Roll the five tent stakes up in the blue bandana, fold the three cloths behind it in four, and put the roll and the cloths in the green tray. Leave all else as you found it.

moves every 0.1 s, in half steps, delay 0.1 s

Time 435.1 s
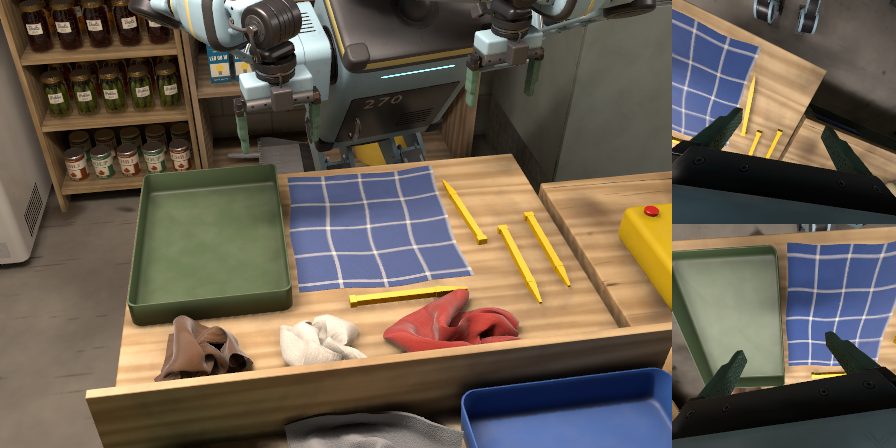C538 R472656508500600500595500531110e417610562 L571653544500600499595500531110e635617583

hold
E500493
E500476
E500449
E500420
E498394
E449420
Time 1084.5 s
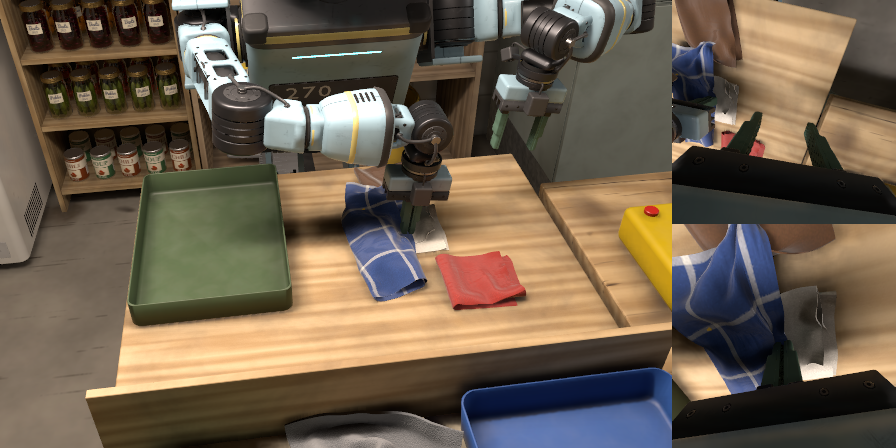C538 R527701505490599499599510513002e457637499 L575667524486599498598515513059e636625581

hold
R498504500500500502506
R496504499500500502508
R496502499499500504500
R496504499499500504504
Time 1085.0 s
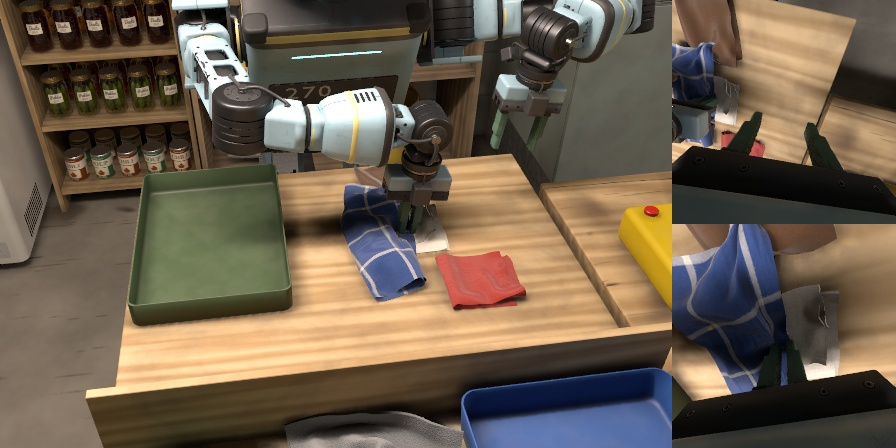C538 R527701505489599498598511513010e457637499 L575667524486599498598515513059e636625581

R496504499499500504500
R496504499500500502505
R494504499500500502500
R494504499500500502504
R494504499
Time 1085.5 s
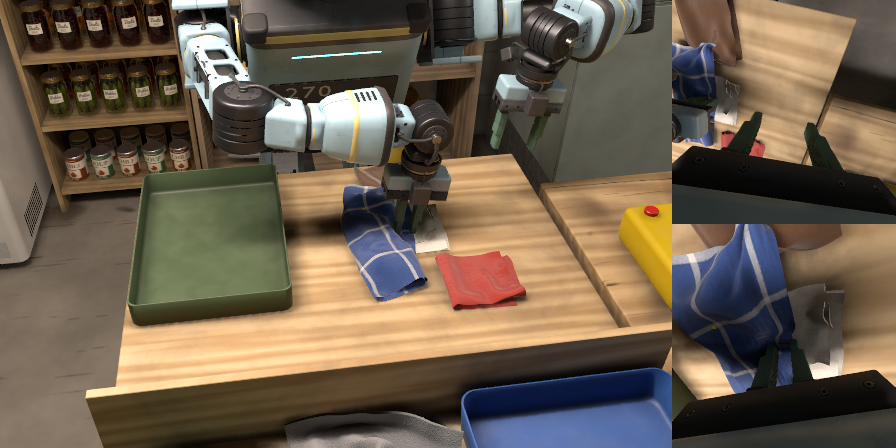C538 R526700504487599498598514513021e457636499 L575667524486599498598515513059e636625581

R494504499500500500504
R494504499
R494504499500500500505
R494504499
R496504499
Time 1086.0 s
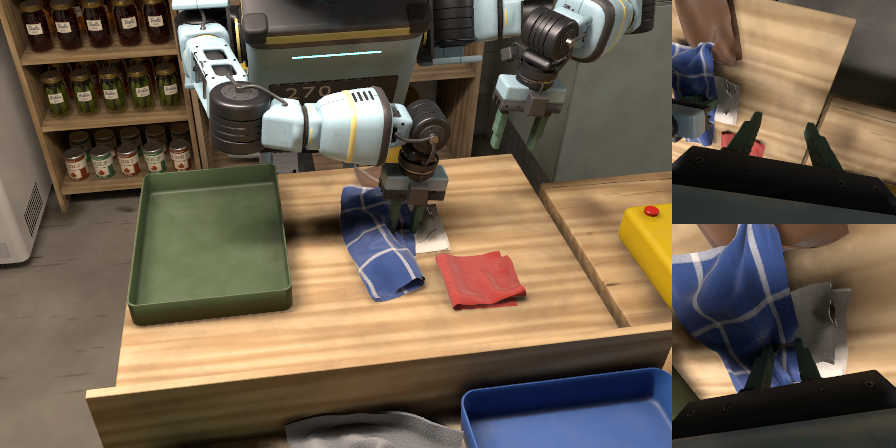C538 R524700504487599498598513513030e455636499 L575667524486599498598515513059e636625581

R496504499
hold
hold
hold
R496504499500500500503
R494504499500500498507
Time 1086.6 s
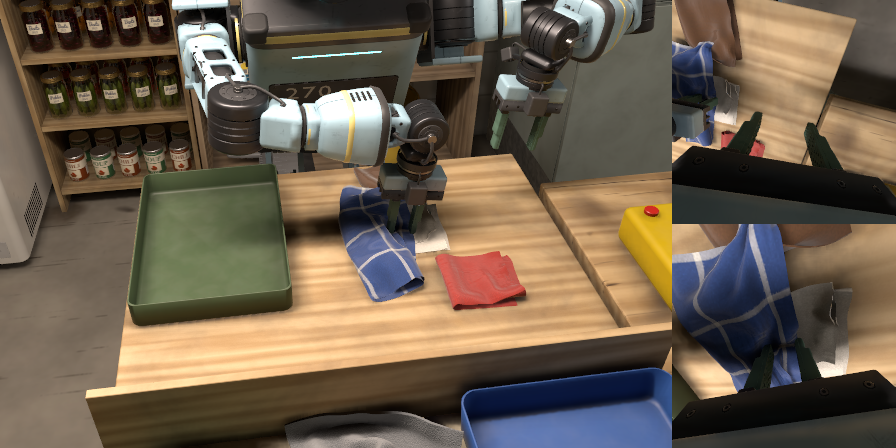C538 R524700504488599498598513513033e455636499 L575667524486599498598515513059e636625581

R492506499
R494506499502500500503
R494504499502500500500
R494506499500500498504
R492506499
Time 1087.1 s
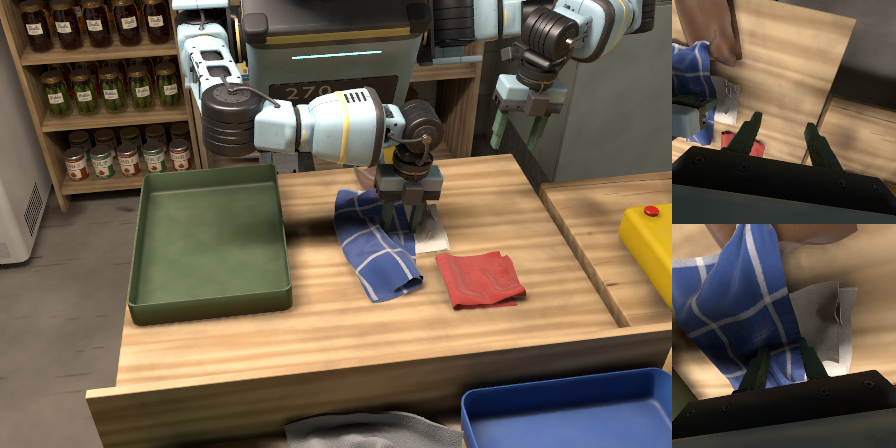C538 R523700504490599498599510514043e452637498 L575667524486599498598515513059e636625581

R492504499500502500505
R492504499500502500500
R494506499500500498504
hold
R496504499500500500503
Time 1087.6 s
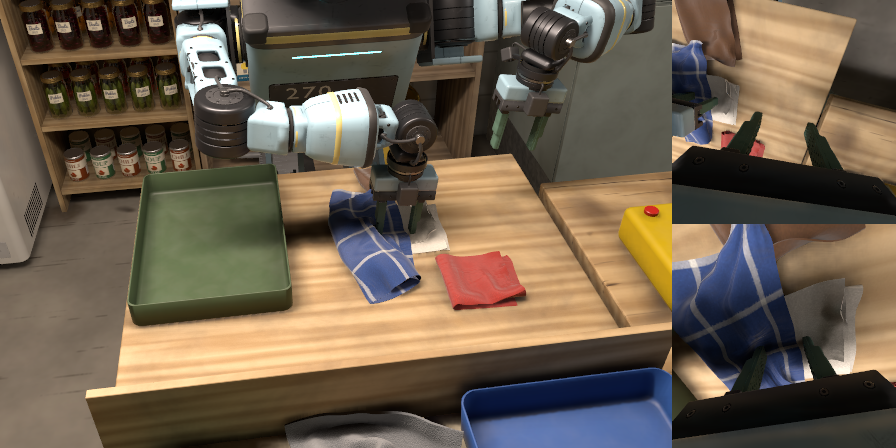C538 R522700504492600499599508513051e450637497 L575667524486599498598515513059e636625581

R494504499
R494504499500500500504
R492504499
R494506499500500500500
hold
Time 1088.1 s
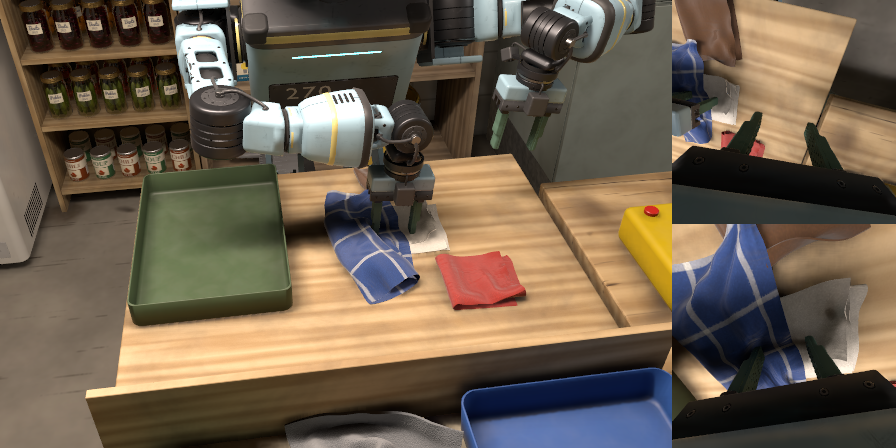C538 R521700504494600499599507513058e448637497 L575667524486599498598515513059e636625581

hold
hold
R496492497502500500497
R494480497502500498500
R496474497501500496497
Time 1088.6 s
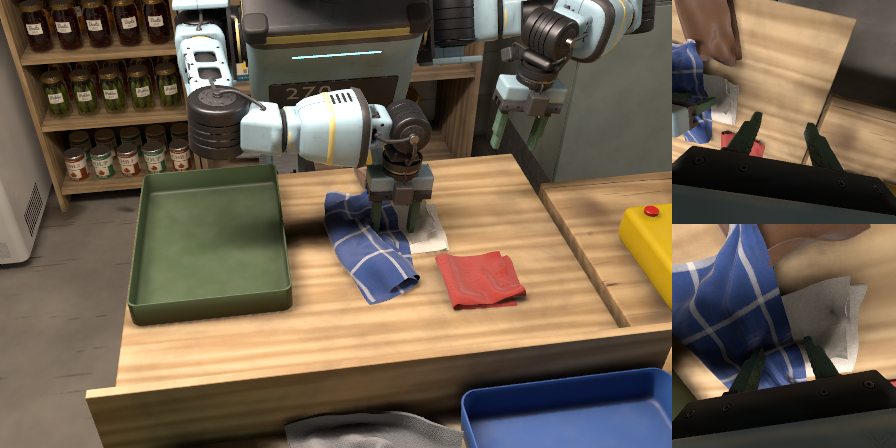C538 R520699504494600499599506513055e448637497 L575667524486599498598515513059e636625581

R498474500501500496486
R496484499500500500500
R492494499499500504489e500486500
R490498497499500506500
R490498497499500508488
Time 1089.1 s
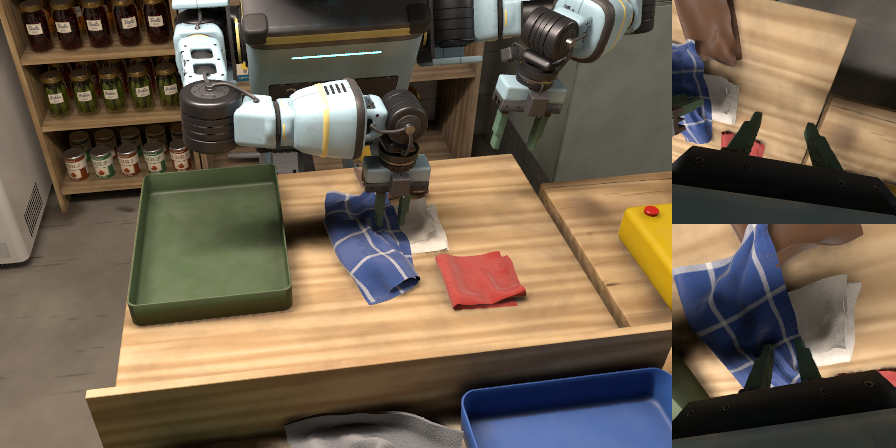C538 R518695503494600499599506513030e446633496 L575667524486599498598515513059e636625581

R490498497499500508500
R490500499499500506500
R492508499499500504500
R496516499499500504500
R498520500499500504500
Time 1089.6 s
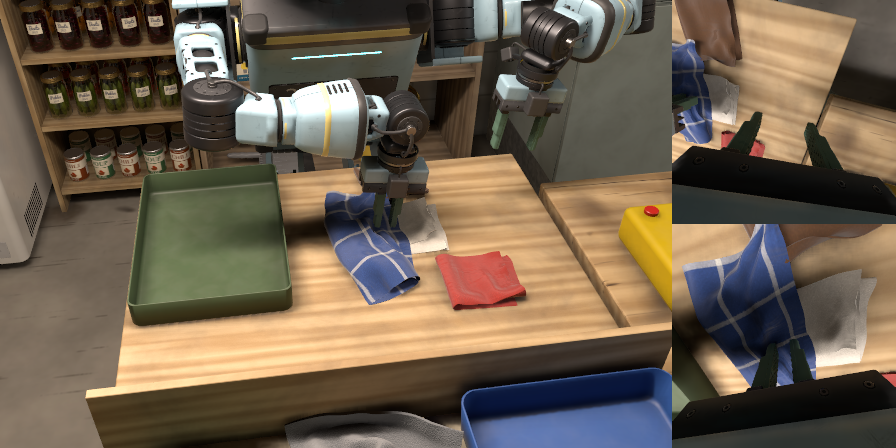C538 R516696503488599498598512513018e447633496 L575667524486599498598515513059e636625581

R498520500499500504500
R498516500499500504500
R500512500
R500510498
R500510498
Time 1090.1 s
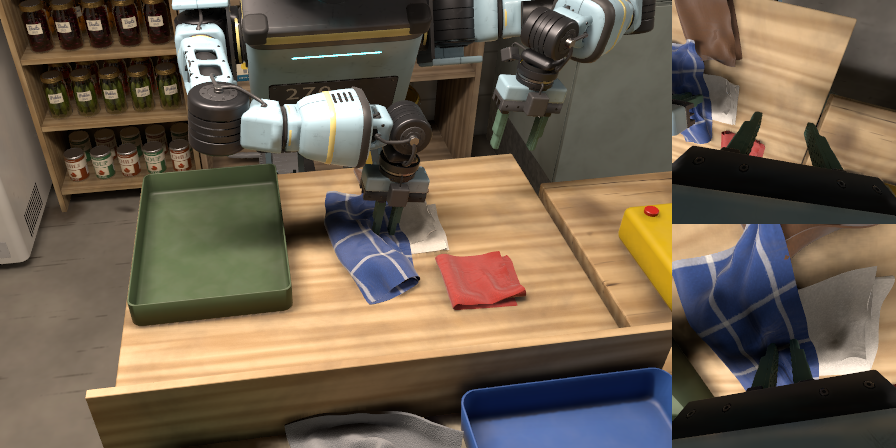C538 R516700502486599498598514513018e448635497 L575667524486599498598515513059e636625581

R500508500
hold
hold
R498506500500500498504
R496506499500500498508
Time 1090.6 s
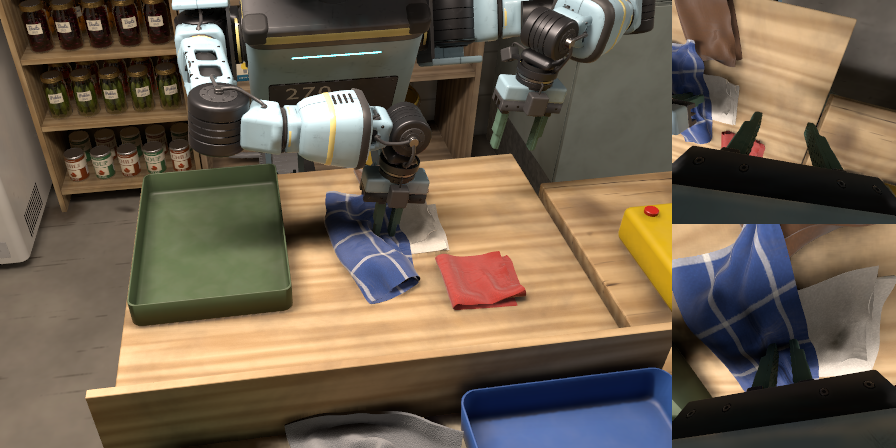C538 R516700503486599498598514513018e448636497 L575667524486599498598515513059e636625581

R494506499
R496506499500500498504
R494506499
R494506499500500498504
R494506499
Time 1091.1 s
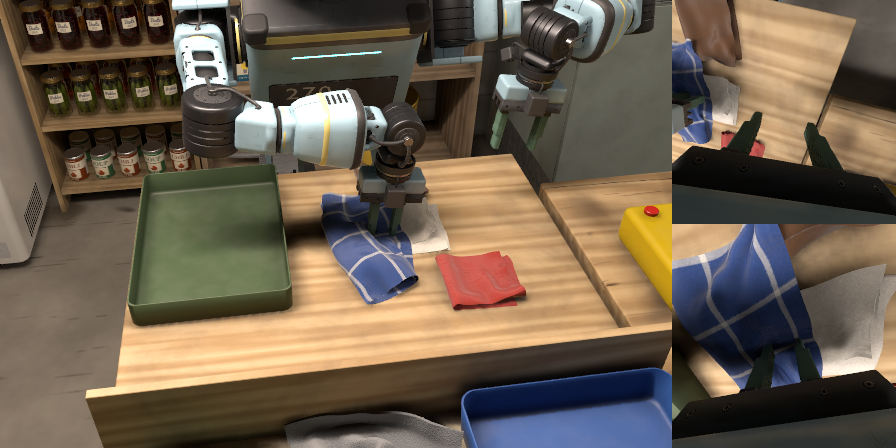C538 R515700502489599498598511514031e446636496 L575667524486599498598515513059e636625581

R494506499500500500505
R494506499502500500500
R492506499502502498506
R492506499
R492506499500500500505
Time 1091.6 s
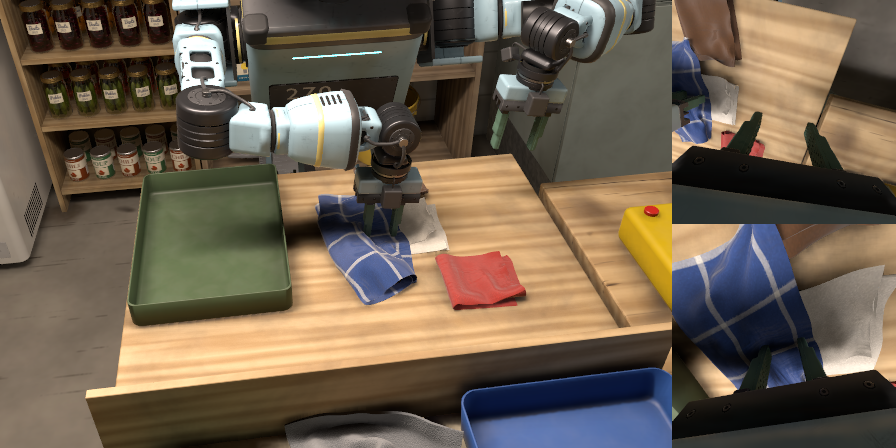C538 R514700502491600499599509513037e443636496 L575667524486599498598515513059e636625581

R492506499
R492506499500500500506
R492506499
R490506499500500500506
hold
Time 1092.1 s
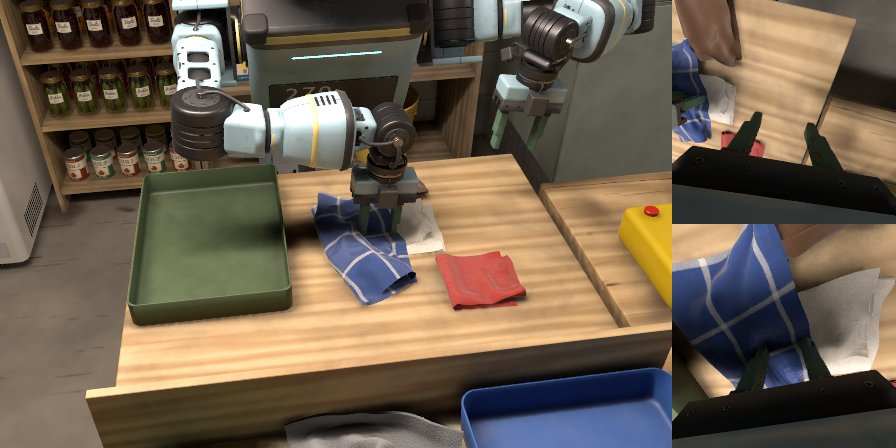C538 R513700502493600499599507513047e441637495 L575667524486599498598515513059e636625581

R492506497
hold
hold
R496506499
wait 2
R498494500
R498484500500500502497
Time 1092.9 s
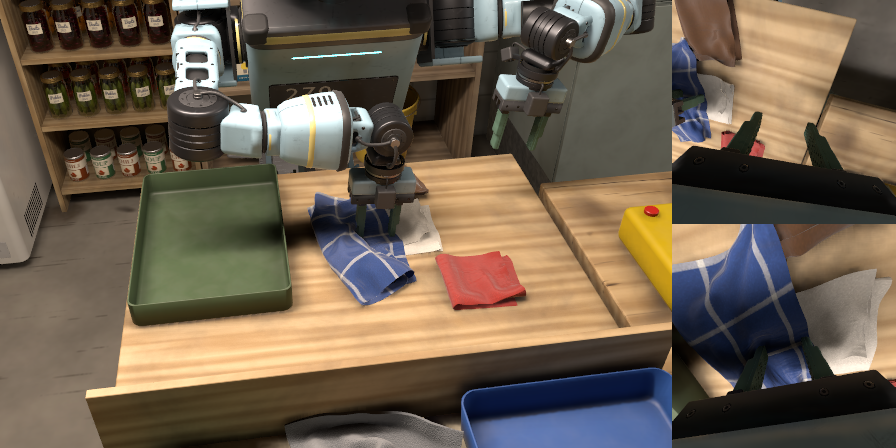C538 R512700502493600499599507514048e440636495 L575667524486599498598515513059e636625581

R500476500
R498472498500500500510
R495470495500496498500e488476500
R489468492501492496519
R483468490501492496500
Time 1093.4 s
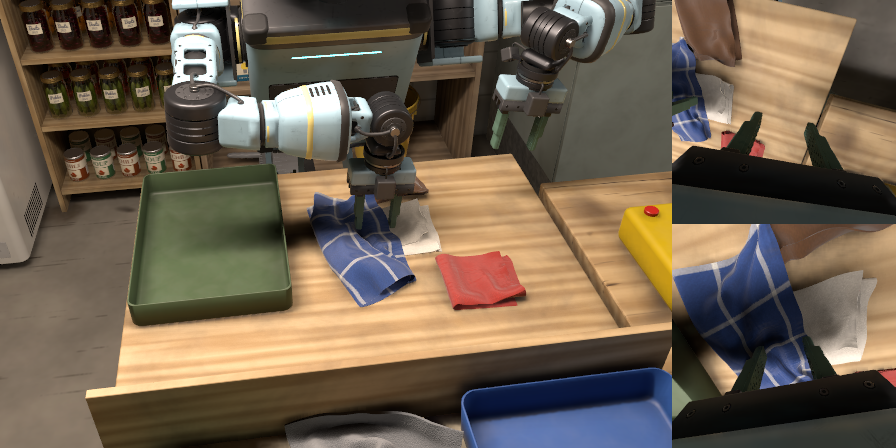C538 R511693501494600499599506516061e438631495 L575667524486599498598515513059e636624581

R481474489503492496511
R478478487503490496500
R476484487501488496511
R472490484500490498500
R472492484500490498510
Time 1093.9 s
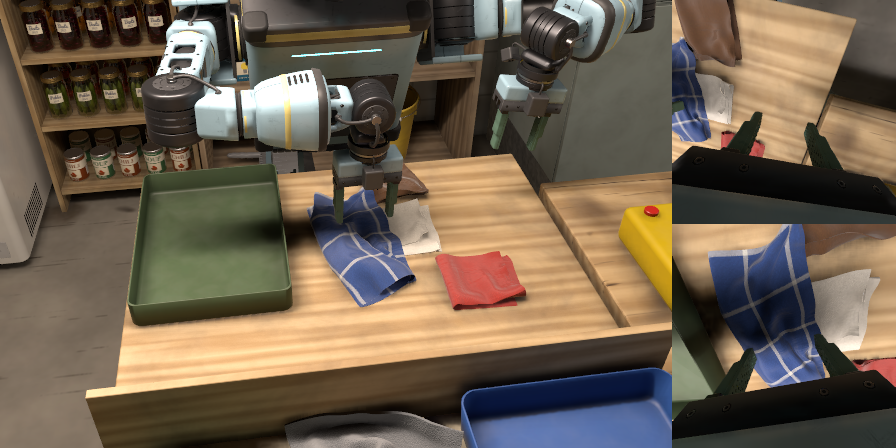C538 R506687498498600499597502524086e431630495 L575667524486599498598515513059e636624581

R472492486500488498500
R474492486500490498500
R483496492502494498500
hold
R500500500500500500500
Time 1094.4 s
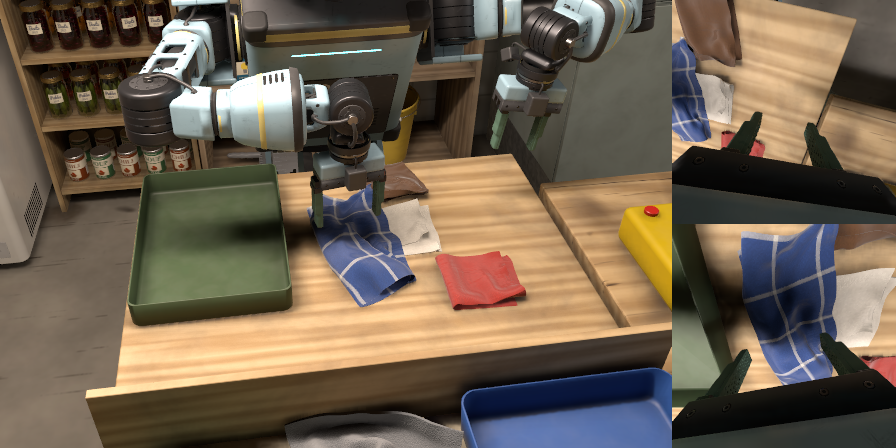C538 R499685495500600500595500532096e423630495 L575667524486599498598515513059e636624581

R500500500
hold
hold
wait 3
R494516503500496500494
R487530504500490500488
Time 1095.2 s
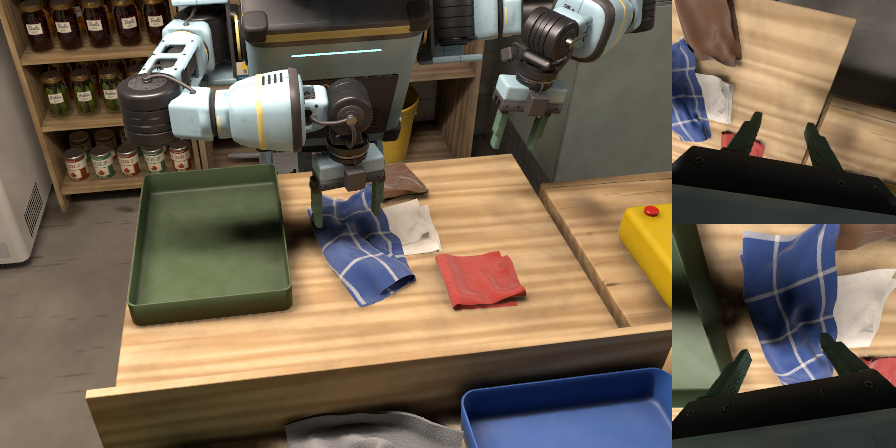C538 R499686495500600500595500532096e422631495 L575667524486599498598515513059e636624581

R485536504500488500500
R487534504500490500500
R492532503500494500500
R496528501
R498524500
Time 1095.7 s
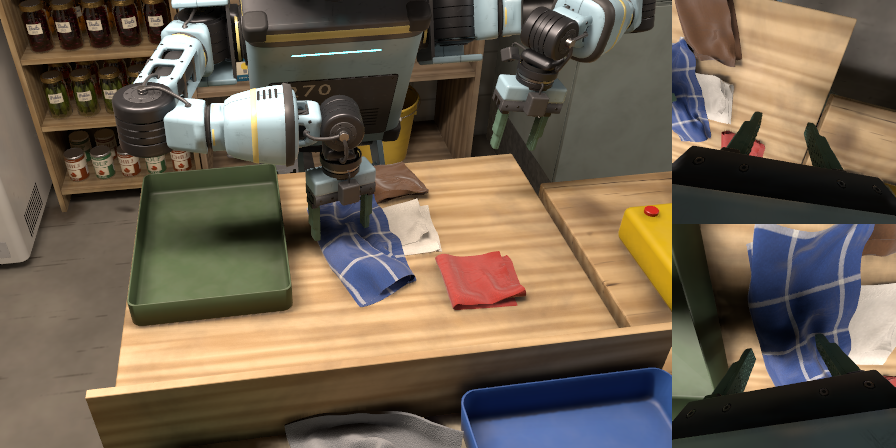C538 R496695496500600500592500540084e419636495 L575667524486599498598515513059e636624581

R500522500e504504499
R500518500
R500514500
R500510500
R500510500
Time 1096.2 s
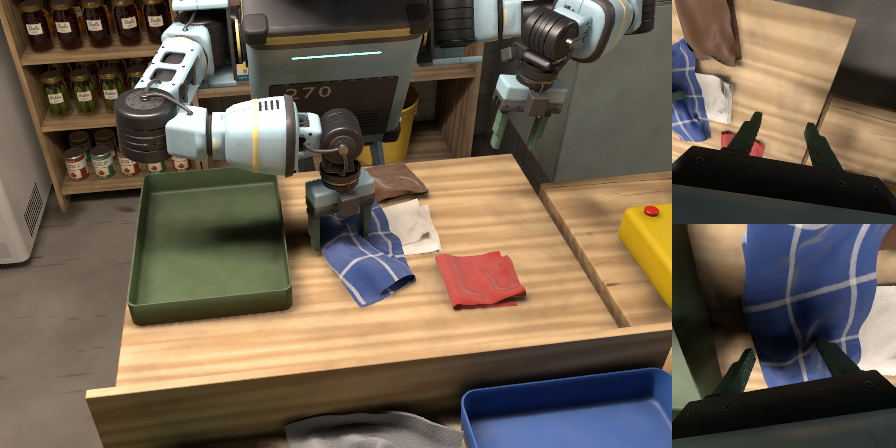C538 R496700496500600500592500540084e419637495 L575667524486599498598515513059e636625581

R500506500
hold
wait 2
R500502500
R500504500
hold
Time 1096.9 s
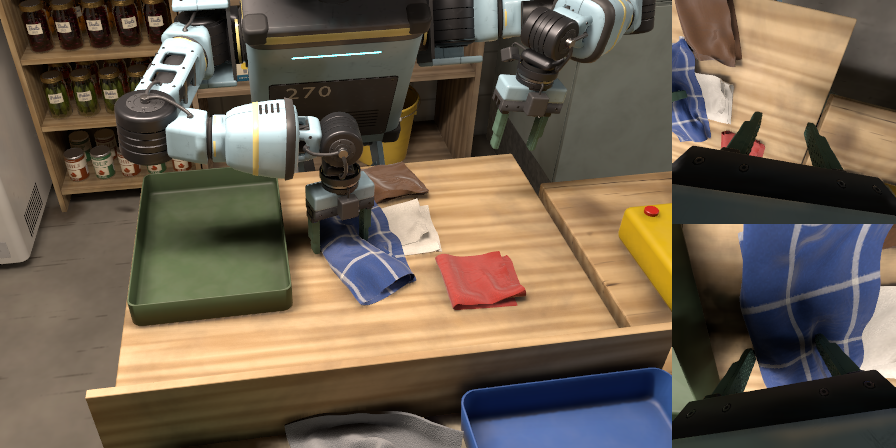C538 R496701496500600500592500540084e420638495 L575667524486599498598515513059e636625581

hold
hold
R500502500500500502494
hold
R498502498500500500497
hold
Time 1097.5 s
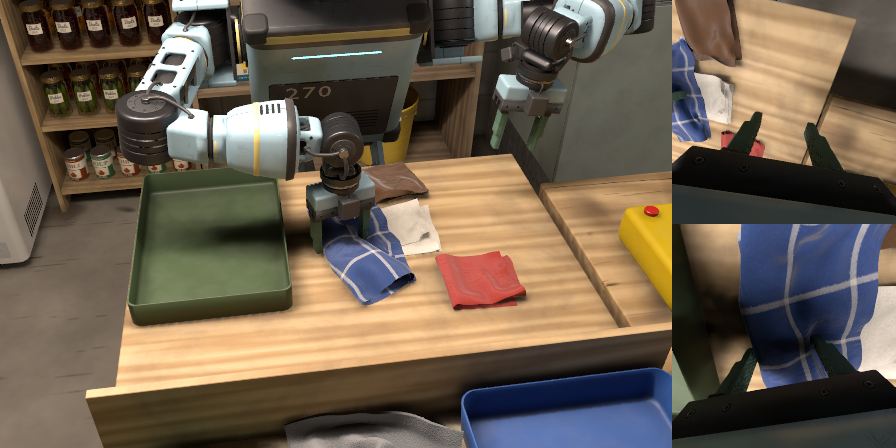C538 R496701496500600500592500540076e420638495 L575667524486599498598515513059e636625581

hold
R500502500500500502495
R498502500
hold
R498502500500500500493
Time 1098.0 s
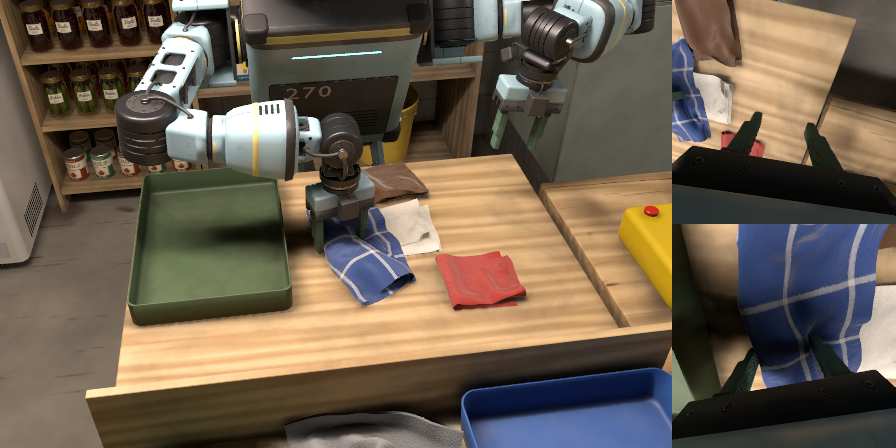C538 R496701496500600500592500540071e419638495 L575667524486599498598515513059e636625581

R498502500
hold
R498500498
R498500498500500502493
hold
R498500500
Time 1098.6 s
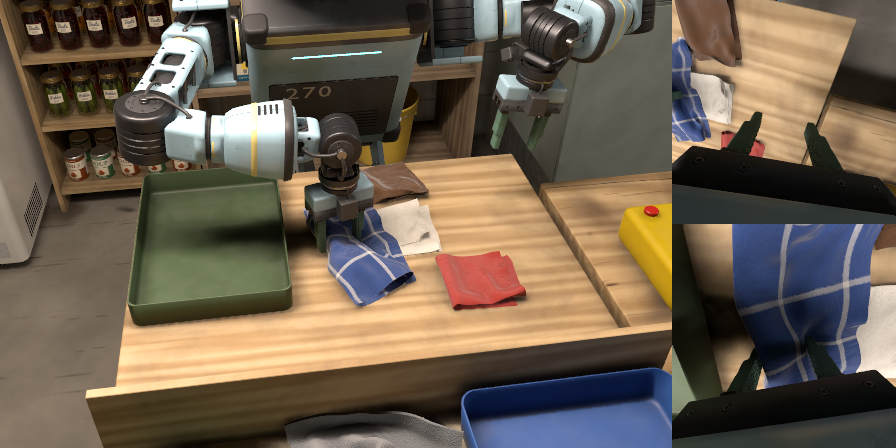C538 R496701496500600500592500540057e419638495 L575667524486599498598515513059e636625581

R498500500500500500493
hold
R500502500500500500493
hold
hold
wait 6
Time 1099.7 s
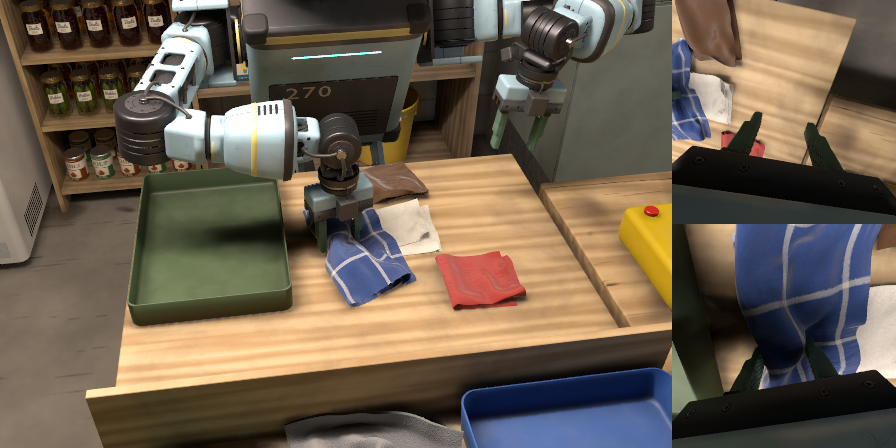C538 R495701496500600500592500540053e419638495 L575667524486599498598515513059e636625581

hold
R500490500
R500478502
R498468502
R496464501500500500493
R486456500500502500500
R476450501500504500493
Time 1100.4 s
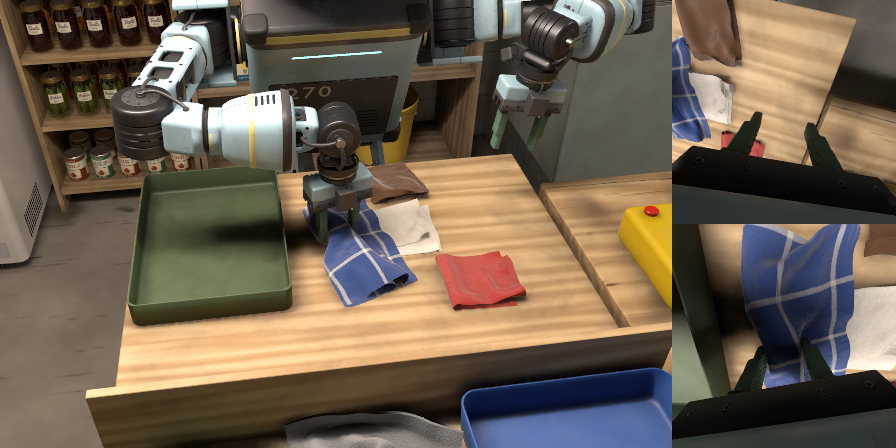C538 R495694496500600500592500540040e417634496 L575667524486599498598515513059e636625581

R468446500500506500493
R462446501500508500493e466466510
R458456500500508500493e458468512
R472476500500504500493e473484508
R490494499500500500493
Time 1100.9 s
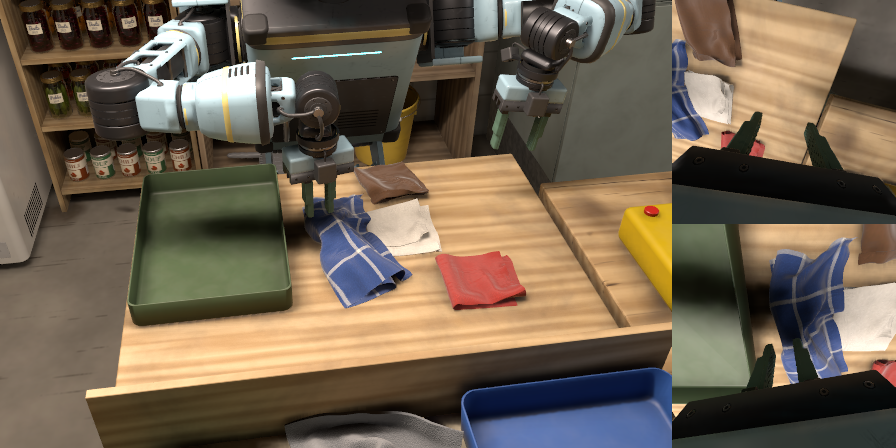C538 R485681496500600500594500534022e408627498 L575667524486599498598515513059e636625581

R500502500500500502493
R502500500500500502493
R500500500500500500494
R500500500500500500496
R500500500500500500497
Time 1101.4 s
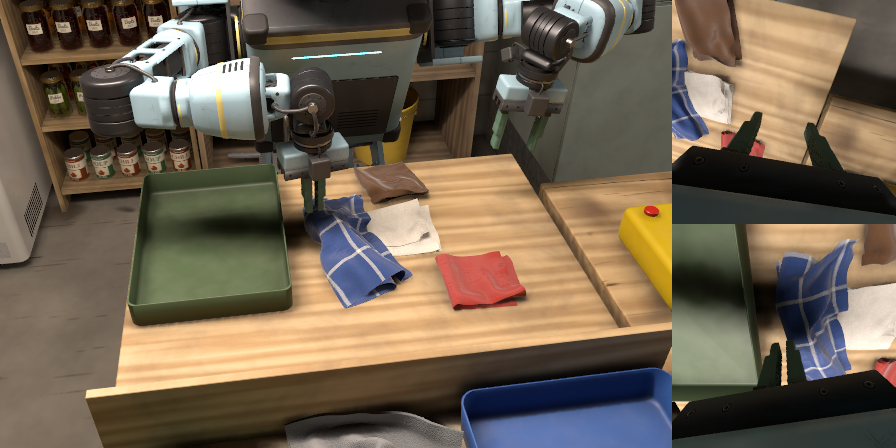C538 R485681496500600500594500534005e408627498 L575667524486599498598515513059e636625581

hold
R500500500500500500497 B494500500
B481500500
B466500500
B454500500
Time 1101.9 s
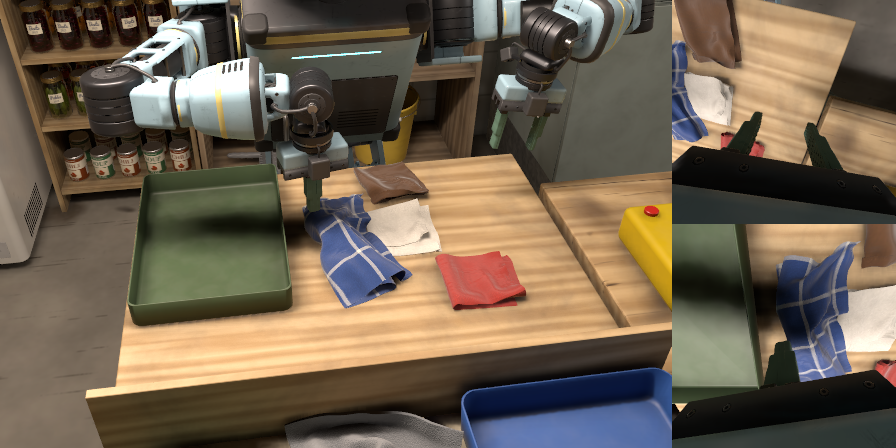C538 R484681500500600500594500534000e407627505 L575668528486599498598515513059e635625588

B448500500
B449500500
B458500500
B472500500
hold
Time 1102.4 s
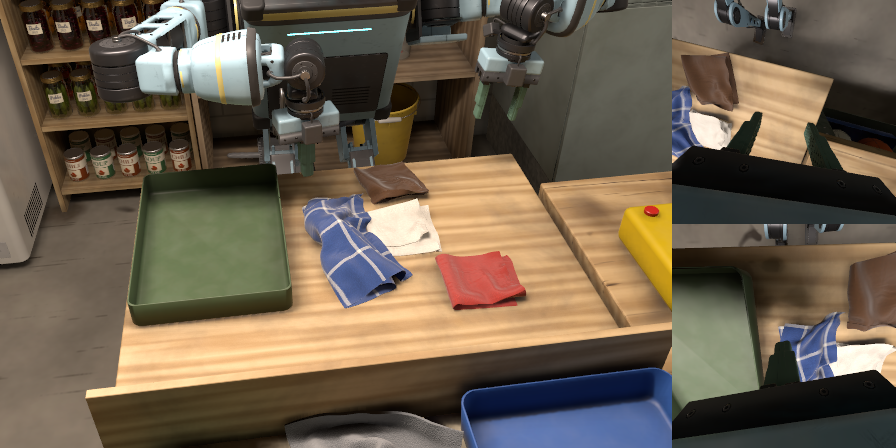C538 R481680527500600499594500534000e404627529 L571667555486599497598515513059e632625612

hold
hold
hold
hold
hold
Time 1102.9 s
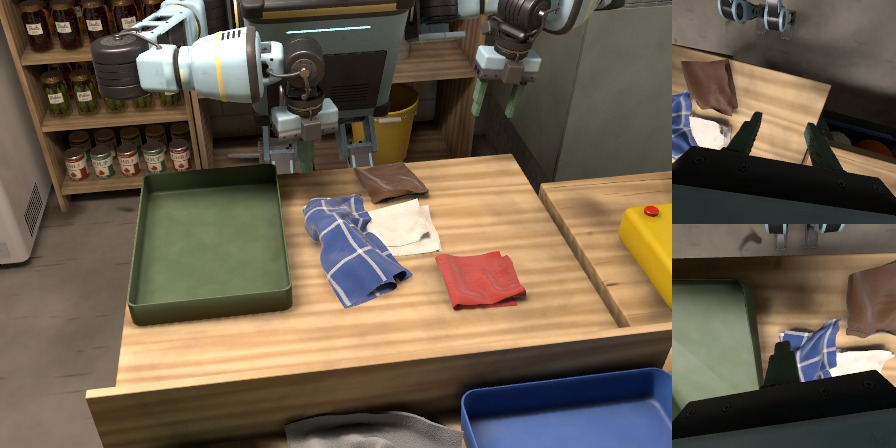C538 R481681527500600500594500534000e404627529 L571667555486599498598515513059e632625611

hold
hold
hold
R501506506490498497520
R502514512479496491540
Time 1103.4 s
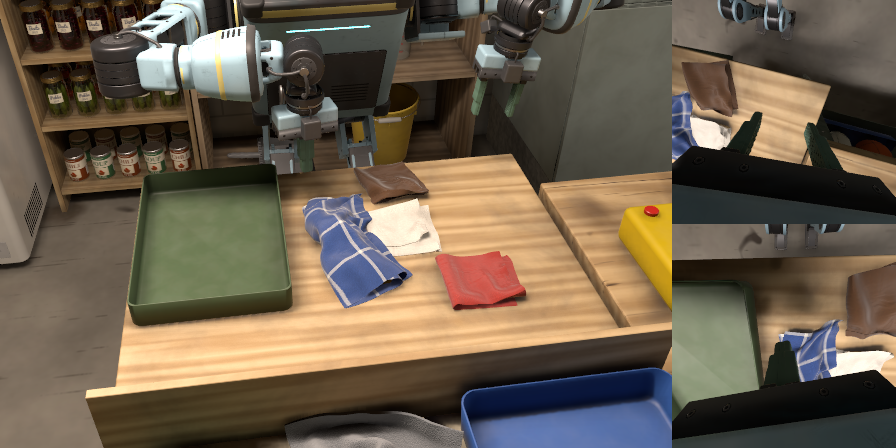C538 R481681527500600499594500534000e404627529 L571667555486599498598515513059e632625612

R500516514475496491500
R500516514477496491540
R502516512477496491531
R503516510475496489530
R503514508475498489500
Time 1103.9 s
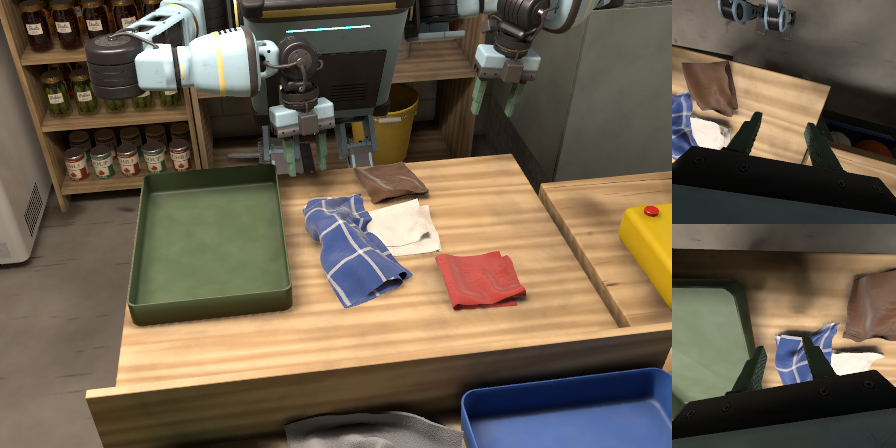C538 R481685531509597477593500538065e400629530 L571667555486599498598515513059e632625612

R503514506475500491515
R503514505473500490500
R503516504473500488513
R502516502475500489500e504514499
R502514502477500491500
